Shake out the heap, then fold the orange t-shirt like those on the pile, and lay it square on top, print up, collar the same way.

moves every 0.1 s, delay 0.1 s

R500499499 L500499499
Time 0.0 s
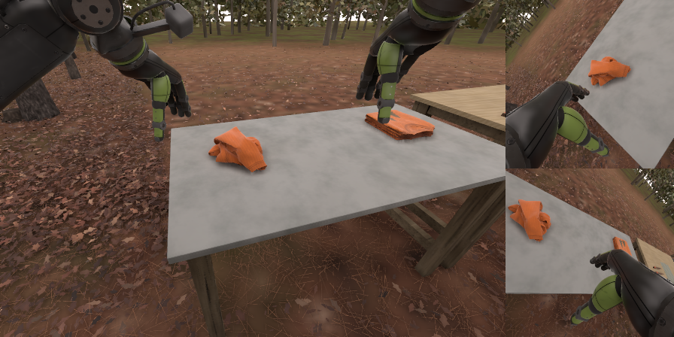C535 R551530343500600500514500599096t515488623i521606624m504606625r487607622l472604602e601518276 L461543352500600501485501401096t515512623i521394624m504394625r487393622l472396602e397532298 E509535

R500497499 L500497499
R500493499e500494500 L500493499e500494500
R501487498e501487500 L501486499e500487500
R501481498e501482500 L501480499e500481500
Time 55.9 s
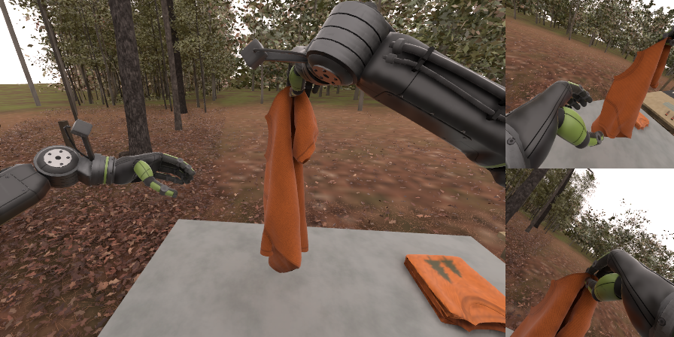C522 R521507371500570571500429570000t517553619i522561627m503552624r487549622l473552609e584527292 L459554362586549486474517405060t515490624i521416625m504416625r487415621l472413609e381559280 E505522

R502498498500498500500 L504500500500501500500
R502499498500497500500 L505501500499501499500
R502499499500496500500 L506501501498501499500
R502499499500495500500 L507502502498501499500t500501500r500499500l500499500
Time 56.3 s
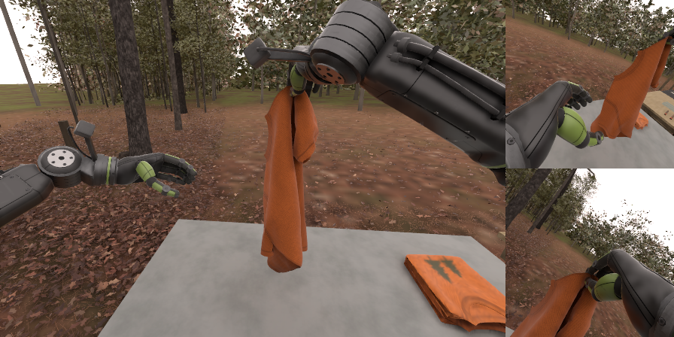C522 R521507371498571571498429571000t517553619i522561627m503552624r487549622l473551609e585528292 L461555363586548484473516405060t515490624i521416625m504416625r487415621l472413609e382559282 E505522

R502499499500495500500 L508502502498502499500
R501499498500494500500 L509503502498502498500
R502498498500493500500 L510503503498502498500e506501507
R503498498500492500500 L510503503498502498500i500499500m500499500e507500509
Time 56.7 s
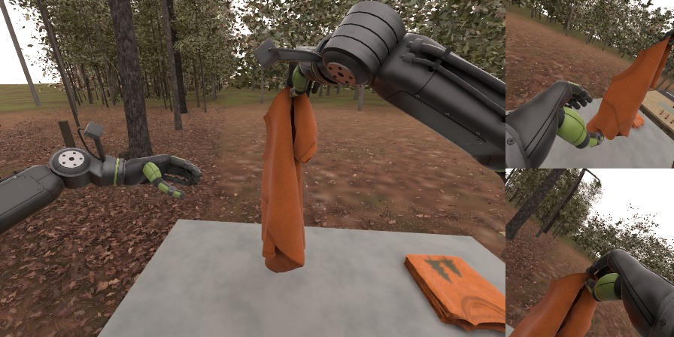C522 R521507371492571570492429570000t517553619i522561627m503552624r487549622l473551609e588530291 L464557364587545480471514405060t515491624i521416625m504416625r487415621l472412609e384560285 E505522

R502499499500491500500 L511503504498502498500e508502509
R502500499500491501500 L512505504497503498500e509504510
R502499498500491501500 L512505504497503498500e510504510
R502497498501490500500 L512504504497502498500t500501500r500499500
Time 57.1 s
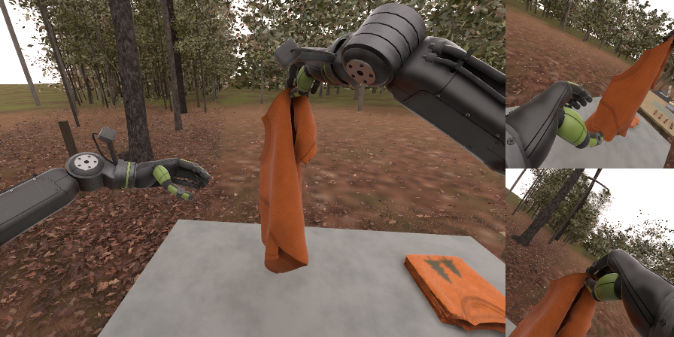C522 R521507371483571568483429569000t517553619i522561627m503552624r487549622l473552609e592533291 L468559366587542475468511406061t515491624i521415625m504415625r487415621l472412609e387561289 E505522

R503499499500490500500e508505497 L512505505497502498500
R503498498500490501500 L513504505497503497500
R502498498500489500500 L513505504497503497500e513511512
R502499499500489500500 L513505504497503498500i500499500m500499500l500499500e513510511
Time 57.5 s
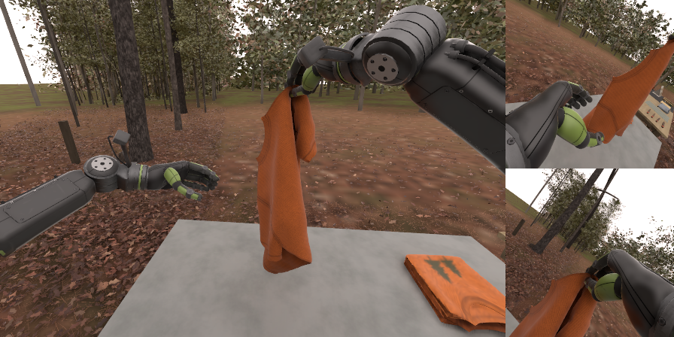C522 R521507371472571565473429565000t517553619i522561627m503552624r487549622l473552609e595535290 L473561369588537470464508407062t515492624i521415625m504415625r487414621l472412609e392564293 E505522

R502499499501489500500 L513505504497503498500e514508512
R502498499501489501500 L512504504497503498500e514510510
R502498499500489501500 L512505504497502498500
R502498499500490500500 L512504504497502498500
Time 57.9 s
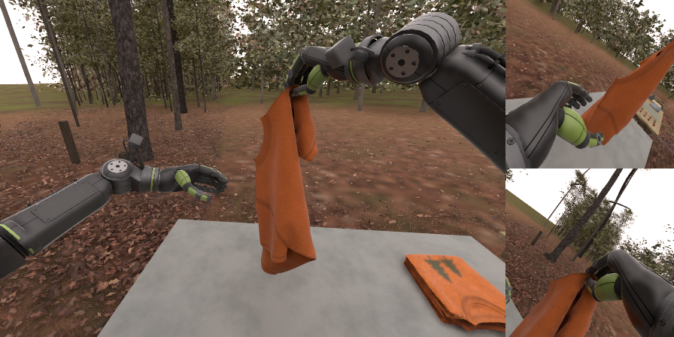C522 R521507371462570560462429559000t518553619i522561627m503551624r487549622l473552609e596538290 L478564371587533464461505408063t515492624i521414625m504414625r487414621l472411609e398567298 E505522

R501500499500490500500 L511504504498502498500
R501499499500490500500 L510504503498502498500e514509509
R502499499500490500500 L509504503498502498500e515511509
R501499499500491500500 L509503503498502498500t500501500r500499500e514509507
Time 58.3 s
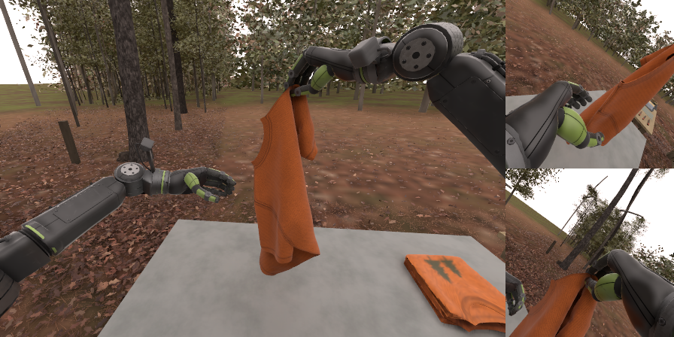C522 R521507371454571553454429553000t518553619i522561627m503551624r487549622l473552609e594540292 L482566373587528460458503409063t515492624i521414625m504414625r487414621l472411609e403571301 E505522

R501498499500492500500 L508502502498502498500
R501499499500492500500 L507503501498502499500
R501498498500492500500 L506502501
R501498498500493501500 L505501501499501499500i500499500m500499500l500499500
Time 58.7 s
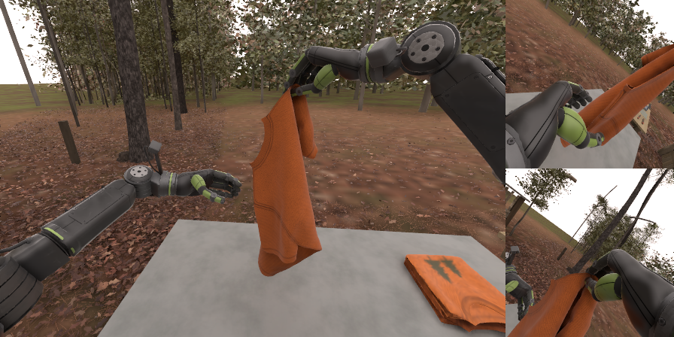C522 R521507371447571547447429547000t518553619i522561627m503551624r487549622l473552609e592542293 L485567374587525457455501411063t515493624i521414625m504414625r487413621l472411609e407572303 E505522

R501499498500494500500 L503500500
R501499499500495500500 L502499499
R500499499500496500500
R501499498501497500500
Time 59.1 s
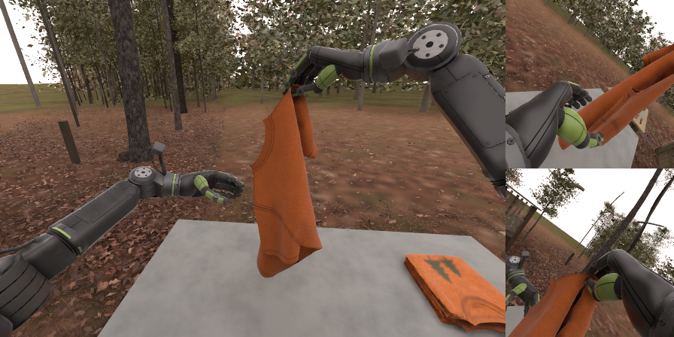C522 R521507371443571542443429543000t518553619i522561627m503551624r487549622l473552609e590542295 L487568375586524456455500411064t515493624i521413625m504413625r487413621l472411609e408572304 E505522

R501499498500498500500
R501499499500499500500
hold
L500499499
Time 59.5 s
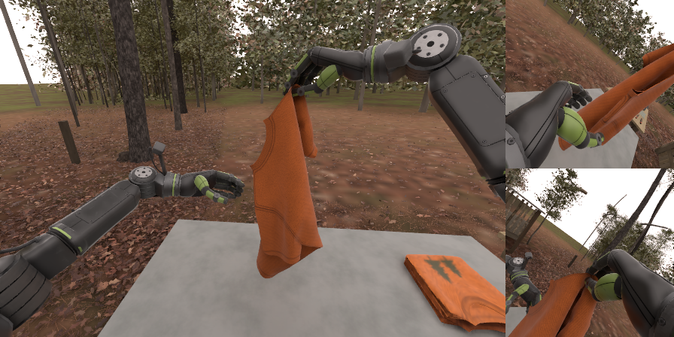C522 R521507371442571541442429541000t518553619i522561627m503551624r487549622l473552609e589542295 L487568375586524456455500411064t515493624i521413625m504413625r487413621l472411609e408572304 E505522

hold
hold
hold
hold
R500498498
hold
R500499498
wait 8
L502499497t500499500i500501500m500501500r500501500l500501500
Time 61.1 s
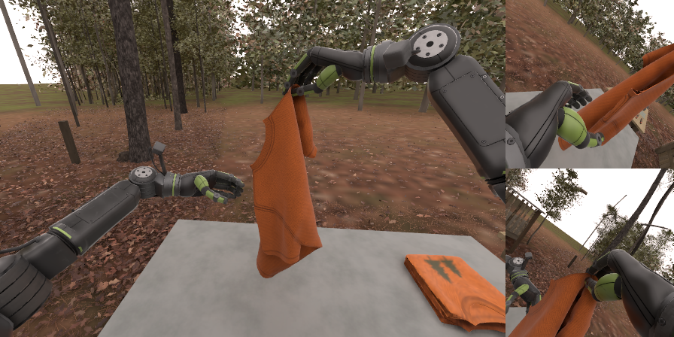C522 R521507371442571541442429541000t518553619i522561627m503551624r487549622l473552609e589542295 L487568375586524456455500411064t515493624i521413625m504413625r487413621l472411609e408572304 E505522

L505501496m500500501r500503500l500503500
L508502495t501490500i500505500m500502500l500502500
L511503495t500497500i500504500m500504500r500503500l500499499
L513505493t501487499i500508500m500504499l500499498
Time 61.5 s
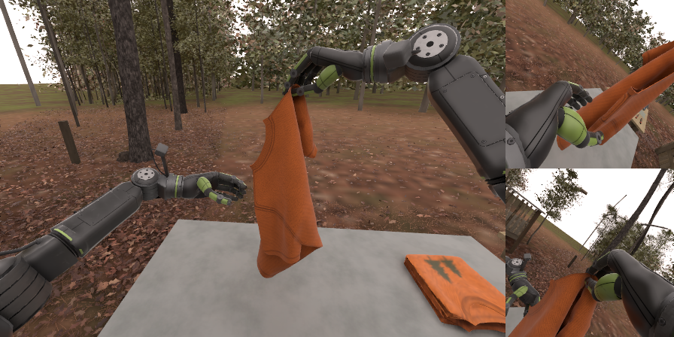C522 R521507371442571541442429541000t518553619i522561627m503551624r487549622l473552609e589542295 L490569373586524456454501411055t515487624i521417625m504415625r487416621l473417611e408573304 E505522

L515506492t500501500i500502500m500504500r500503500l499497498
L516506492t500494500i500504500m500502500l499500498
L517506492t499503500i500500501m500500501r500503500l499502499
L517506492m500502500
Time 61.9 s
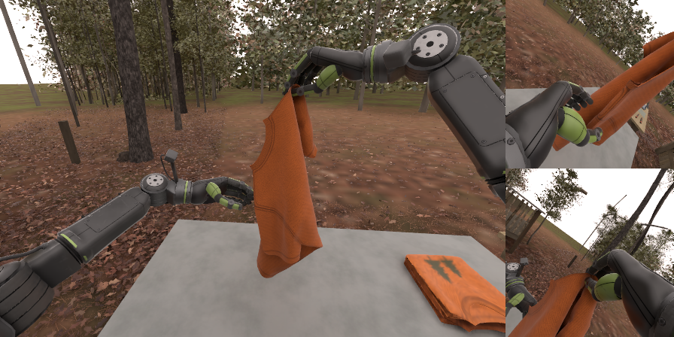C522 R521507371442571541442429541000t518553619i522561627m503551624r487549622l473552609e589542295 L496572371587524456455501411048t515483624i521421625m504418625r487419621l472417609e409576304 E505522

L516506492t500501500i500501500m500501500r500503500l500503500
L514505492t500494500i500504499
L512503493t500498500i500503499m500504500r500503500l500503500
L509502495t501490499i500506500
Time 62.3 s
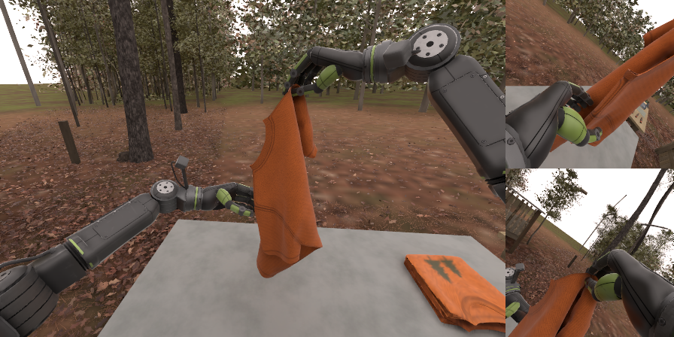C522 R521507371442571541442429541000t518553619i522561627m503551624r487549622l473552609e589542295 L502574368586524456454501411044t515481624i521424625m504420625r487422621l472420609e409578304 E505522

L505501497t500502500i500500501
L502500498i500499500
hold
Lt500497500i500506500m500505500r500505500l500507500
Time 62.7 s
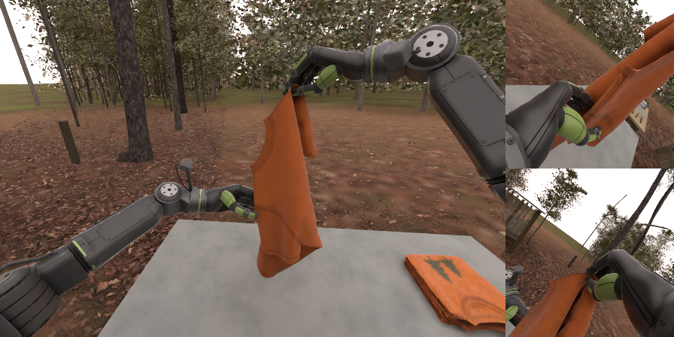C522 R521507371442571541442429541000t518553619i522561627m503551624r487549622l473552609e589542295 L504575367587524456455501411043t515482624i521425625m504424625r487423621l472421609e410578304 E505522

L500499498i500505500
Li500505500m500505500r500505500l500506500
Lt500497500i500506500m500505500r500505500l500506500
Lt500497500m500505500r500505500l500506500
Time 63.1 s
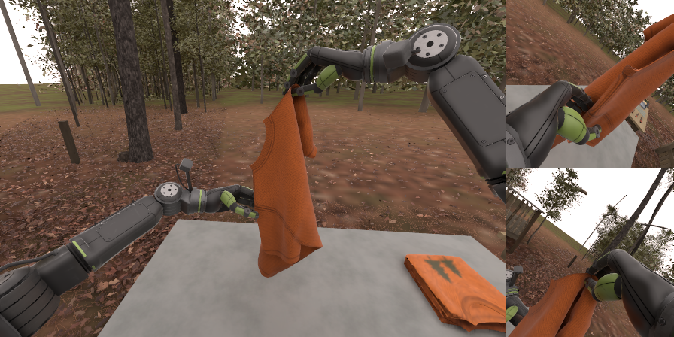C522 R521507371442571541442429541000t518553619i522561627m503551624r487549622l473552609e589542295 L504575367587524456455501411032t515478624i521431625m504430625r487430622l472430609e410578304 E505522

Lt500497500i500505500m500505500r500505500l501505500
Lt500497500i500506500m500505500r500505500l501505500
Lt500496500i500506500m500505500r500505500l500505500
Li500506500m500505500r500505500
